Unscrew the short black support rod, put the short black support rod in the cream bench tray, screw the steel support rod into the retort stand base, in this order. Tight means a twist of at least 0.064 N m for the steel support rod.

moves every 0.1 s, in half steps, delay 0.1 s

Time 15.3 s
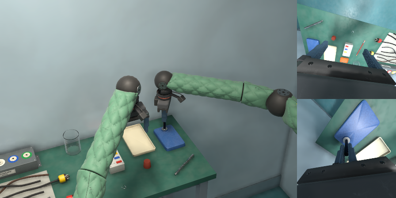C535 R512819661500600500491500400011e634770624 L477772579500600500407500462110e446771470

R501496498500386500500e479510488
R501496498500384500500
R502496497502384501500e477504491
R502496497500386500500
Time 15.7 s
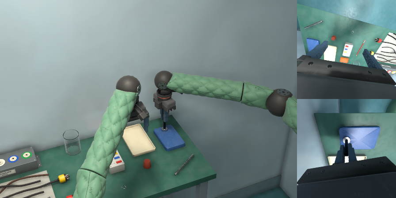C535 R512819661500600500566500425011e634771624 L477772579500600500407500462110e446770470

R502496497500388500500
R502496497499388502500e483508490
R502496497500388500500
R502496497500388500500
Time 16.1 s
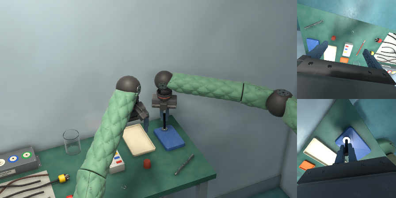C535 R512819661500600500600500497011e634771624 L477772579500600500407500462110e446771470

R502496497499386502500e481510489
R502496497500386500500
R502496497500396500500
R502496497500432500500
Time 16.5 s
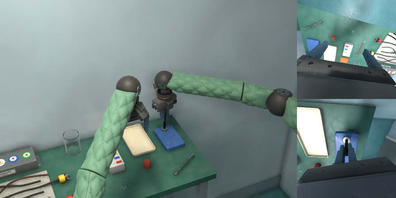C535 R512819661500600500572500570011e634770624 L477772579500600500407500462110e446771470

R502496497499472502500
hold
hold
R504496498500500500510
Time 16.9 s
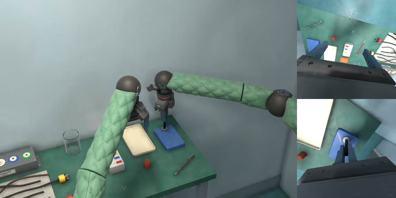C535 R512819661500600500547500588011e634771624 L477772579500600500407500462110e446771470

R504496498500500500508
hold
hold
R503496500500508500500
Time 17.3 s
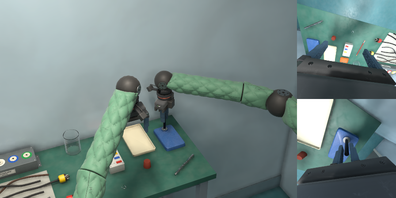C535 R512819661500600500547500588019e634771624 L477772579500600500407500462110e446771470

R503496500500546500500e479504488
R501496498499586502500
R504496498499610502500e477502491
R504498498500612500500
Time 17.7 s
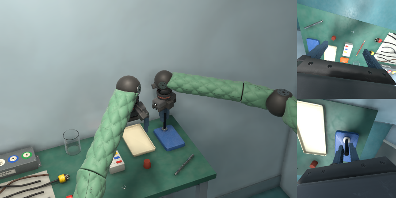C535 R511819661499600499578501562019e634771624 L477772579500600500407500462110e446770470

R503496500500612500500
R501496498500612500500e479510488
R504498498500616500500
R504496498500612500500e478508489
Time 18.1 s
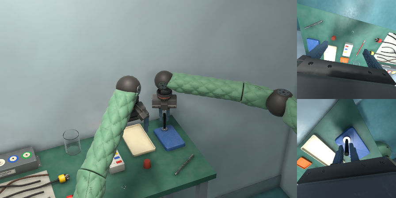C535 R511819661499600500599501486019e634771624 L477772579500600500407500462110e446771470

R504498498500614500500
R503496500500614500500e477506488
R503496500500612500500
R503494500500612500500e475502487
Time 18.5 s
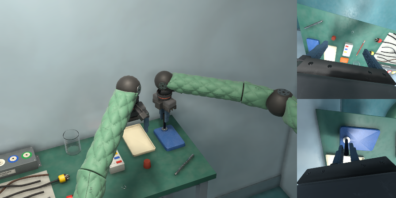C535 R512819661500600500558500419019e634771624 L477772579500600500407500462110e446770470

R502496497499616502500
R502496497499614502500
R504498498499614502500e480506490
R504498498498612499500
